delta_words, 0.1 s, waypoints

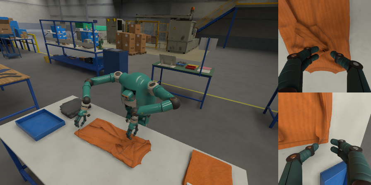R -503 835 946, -23 87 -44, -37 -49 -79, 31, tips 0 -25 145, 12 23 146, -12 23 146. L -19 818 817, -7 100 -6, 69 10 72, 30, tips 0 24 145, 12 -23 147, -12 -23 146. Base. Camera 909, 2 45 89, 100 -5 0

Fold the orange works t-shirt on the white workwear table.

R left 1 up 12 away 1 tipaway 5 ccw 8 tipleft 1 open 1t500500500i500500500m500500500 L left 19 up 16 away 16 tipaway 1 cw 8 tipleft 1 close 1t500501500i500500500m500500500 B500500500
